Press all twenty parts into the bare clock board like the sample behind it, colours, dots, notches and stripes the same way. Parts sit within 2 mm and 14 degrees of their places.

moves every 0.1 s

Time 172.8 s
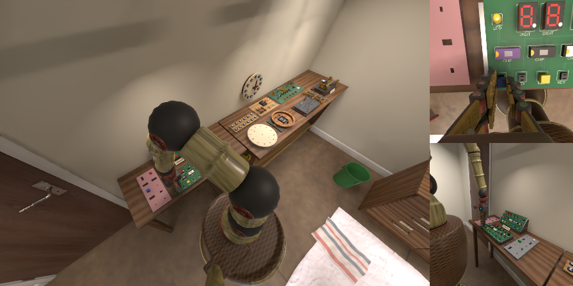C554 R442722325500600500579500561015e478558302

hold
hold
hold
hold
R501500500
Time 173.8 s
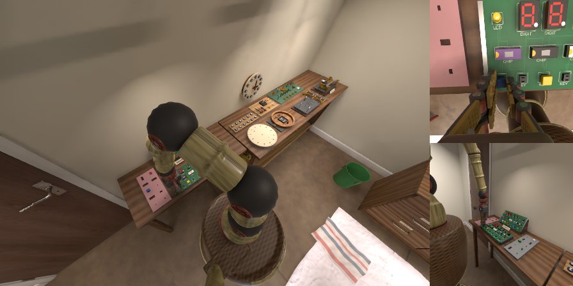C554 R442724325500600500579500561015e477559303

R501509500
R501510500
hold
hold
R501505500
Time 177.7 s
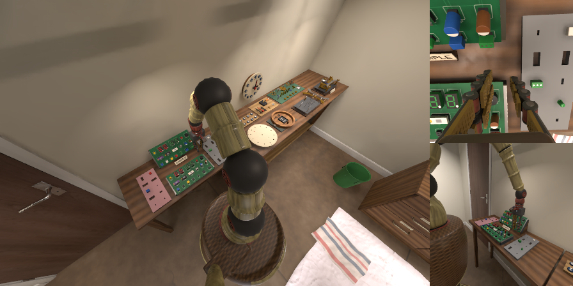C554 R473716399500600499579501561028e498565336

R522499551
R522499550
R522501550
R521504549
R517511541
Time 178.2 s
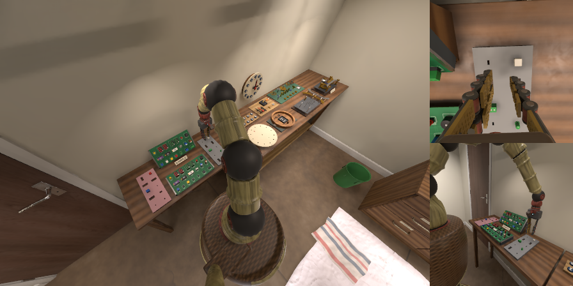C554 R483717423500600499579501561028e504575351

R513517532
R508519518
R503515507
R500508499
hold
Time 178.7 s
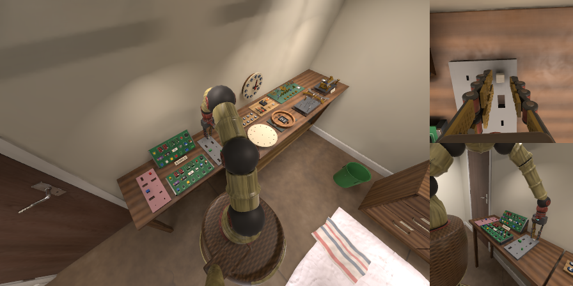C554 R487726432500600499579501561028e505585357

hold
hold
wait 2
R499498498
hold
R499497498
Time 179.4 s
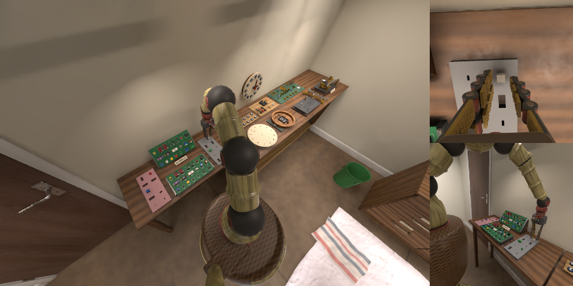C554 R487726432500600500579500561028e505584357

hold
hold
hold
R500501499
R500505499
R500508498
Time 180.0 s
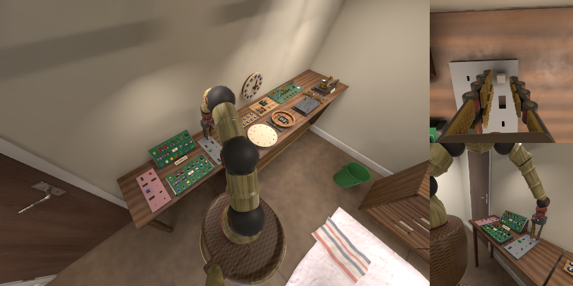C554 R487727432500600500579500561028e505585358

R500508498
R500507498
R500505499
R500502499
hold
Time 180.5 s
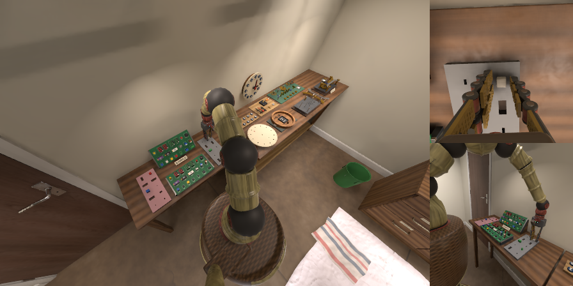C554 R487731432500600500579500561028e505588359

hold
R500498499500500500481
hold
hold
hold
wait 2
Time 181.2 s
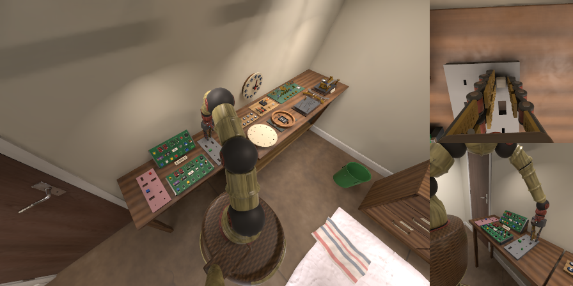C554 R487731432500600499579500561020e505588359

hold
hold
hold
hold
hold
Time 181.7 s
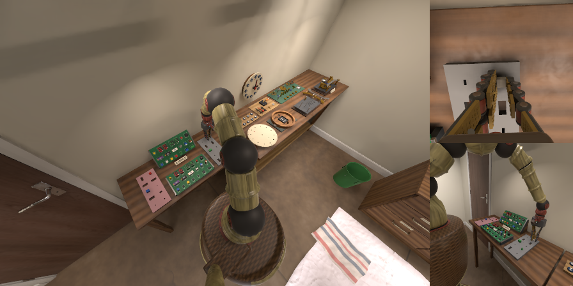C554 R487731432500600500579500561015e505588359

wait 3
R500493498
R499487498
R498479496
R497473490
R492472477
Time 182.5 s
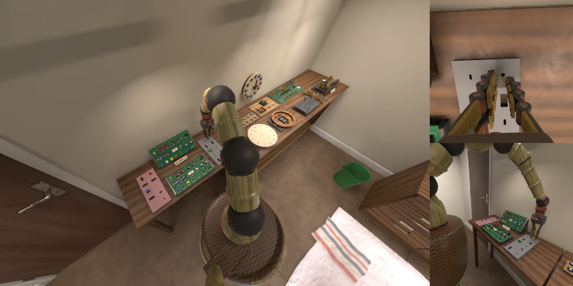C554 R486724430500600500579500561015e505582356

R487475464
R484484454
R483491450
R482497449
R482499449
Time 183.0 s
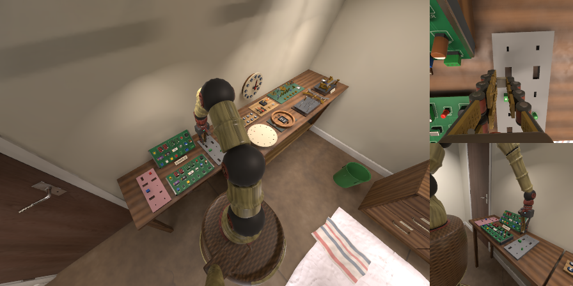C554 R479717411500600500579500561015e501569342

R482499449
R482498449
R482498449
R482498449
R482499449
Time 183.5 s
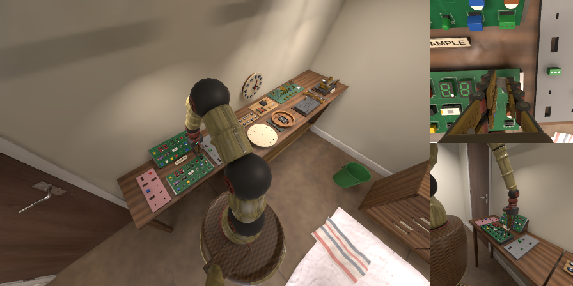C554 R469717385501600500579499561015e496561329

R482499450
R482499450
R482499450
R482498449
R483499449
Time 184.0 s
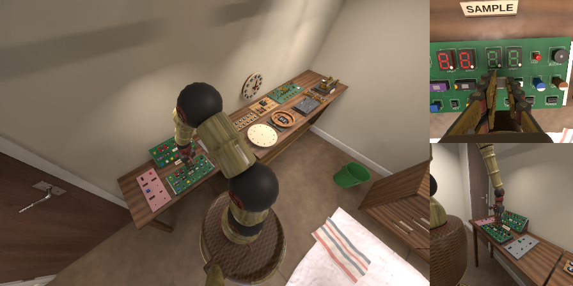C554 R459717356501600501579499561015e491557316

R483499450
R483501451499500501500
R485504456
R488507464
R492510478
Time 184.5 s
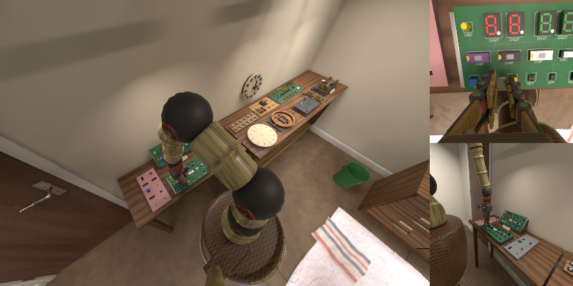C554 R450719333501600501579499561015e485555305

R496511490
R499508497
hold
hold
hold
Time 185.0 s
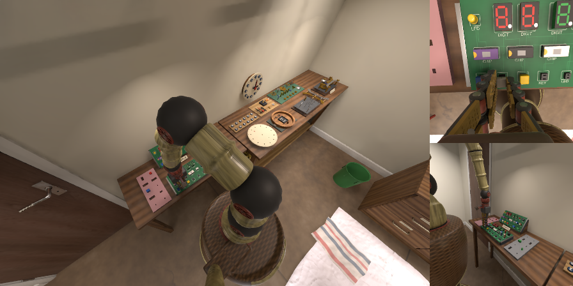C554 R449722330500600500579500561015e482557305

hold
hold
R502499501
hold
hold
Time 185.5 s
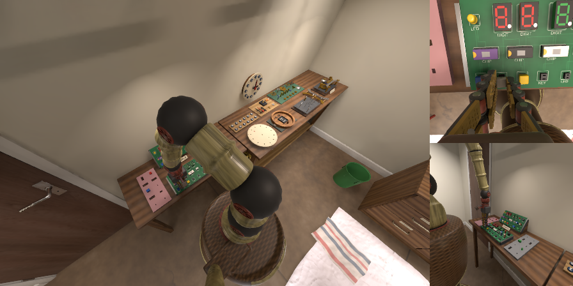C554 R449722331500600500579500561015e482557305

hold
R501500500
R501502501
R502503501
R502503500
R501504500
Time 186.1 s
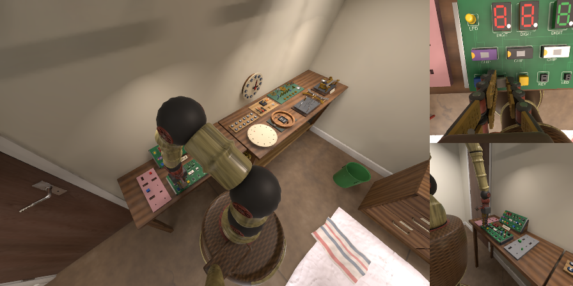C554 R449724331500600500579500561015e482558306

R501507500
R501510500
R501511500
R501510500
R501508500
